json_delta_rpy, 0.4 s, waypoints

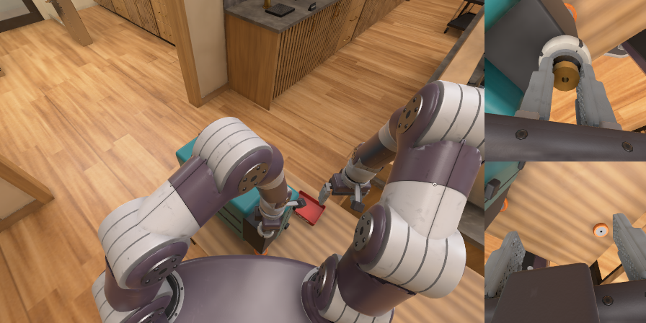R 344 -309 389, -1 0 -100, 0 -100 0, 94. L 281 -82 330, 0 1 -100, -100 -1 0, 26. Base. Camera 16 -1 1040, 60 0 -80, 0 -100 0

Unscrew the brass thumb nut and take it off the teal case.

{"right": {"position": {"x": 0.0, "y": -0.1, "z": 0.0}}, "left": {"position": {"x": 0.2, "y": -0.1, "z": 0.1}, "rotation": {"roll": 0.0, "pitch": 0.0, "yaw": 22.9}, "grip": 0.00}}
